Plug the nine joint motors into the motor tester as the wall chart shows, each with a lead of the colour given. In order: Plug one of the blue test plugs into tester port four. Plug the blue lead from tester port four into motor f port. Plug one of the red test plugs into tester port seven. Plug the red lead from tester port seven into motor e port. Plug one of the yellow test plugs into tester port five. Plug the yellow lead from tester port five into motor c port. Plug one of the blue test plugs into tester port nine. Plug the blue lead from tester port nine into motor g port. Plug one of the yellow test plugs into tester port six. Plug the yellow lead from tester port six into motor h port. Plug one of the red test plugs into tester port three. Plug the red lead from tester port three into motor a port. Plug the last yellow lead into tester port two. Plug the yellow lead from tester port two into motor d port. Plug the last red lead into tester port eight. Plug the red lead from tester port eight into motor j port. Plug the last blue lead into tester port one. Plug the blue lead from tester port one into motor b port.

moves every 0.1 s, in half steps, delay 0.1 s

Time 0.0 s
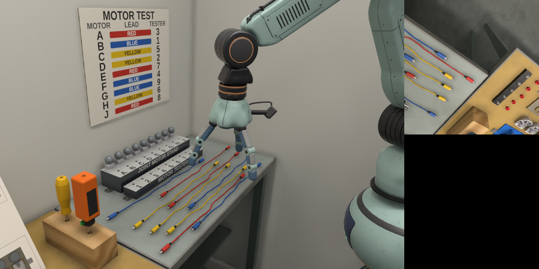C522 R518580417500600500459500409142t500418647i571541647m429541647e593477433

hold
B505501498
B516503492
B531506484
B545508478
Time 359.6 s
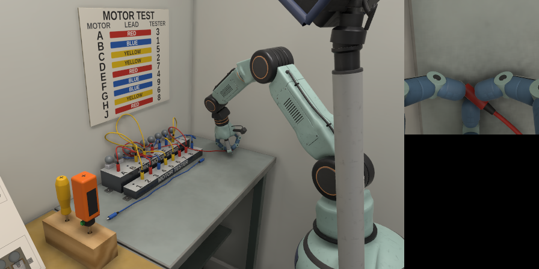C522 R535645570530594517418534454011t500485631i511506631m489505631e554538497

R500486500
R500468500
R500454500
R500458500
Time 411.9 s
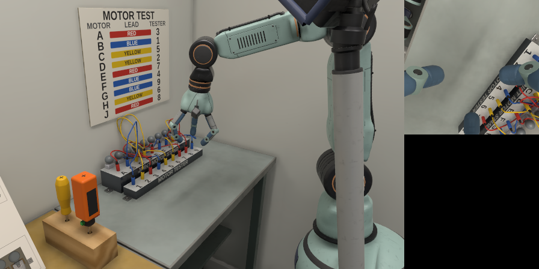C522 R496588466489599506415488552060t500462639i533519640m467519640e587507451

hold
hold
hold
hold
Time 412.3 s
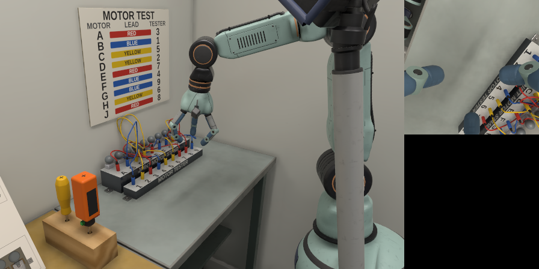C522 R496588466489599506415488552060t500462639i533519640m467519640e587507451

done
